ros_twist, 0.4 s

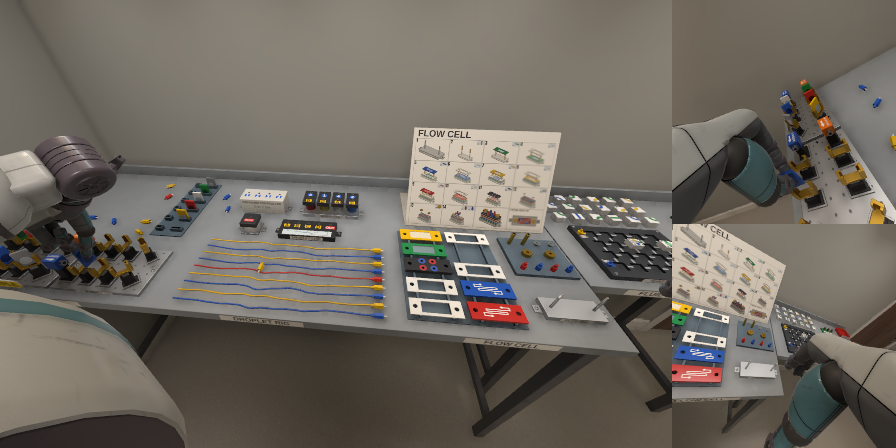R 629 -230 223, 0 0 -100, 100 0 0, 119, tips 21 -14 152, 30 130 154, 6 130 155. L 197 766 127, -6 6 -100, 65 -75 -9, 0, tips 22 -46 153, 25 -68 155, 8 -55 79. Base. Head 36 40. Camera 199 50 558, 62 45 -64, 59 -81 0

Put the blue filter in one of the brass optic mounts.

right_twist: {linear: {x: 0.000, y: 0.000, z: 0.000}, angular: {x: 0.00, y: 0.00, z: 0.00}}
right_gripper: {position: 0.119}
right_thumb: {thumb_x: 0.000, thumb_y: 0.000, thumb_z: 0.000}
right_index: {index_x: 0.000, index_y: 0.000, index_z: 0.000}
right_middle: {middle_x: 0.000, middle_y: 0.000, middle_z: 0.000}
left_twist: {linear: {x: 0.012, y: -0.001, z: -0.007}, angular: {x: 0.01, y: 0.03, z: -0.03}}
left_gripper: {position: 0.000}
left_thumb: {thumb_x: 0.000, thumb_y: 0.000, thumb_z: 0.000}
left_index: {index_x: 0.000, index_y: 0.000, index_z: 0.000}
left_middle: {middle_x: 0.000, middle_y: 0.000, middle_z: 0.000}
cmd_vel: {linear: {x: 0.000, y: 0.000}, angular: {z: 0.000}}
head: {pan: 0.00, tilt: 0.00}
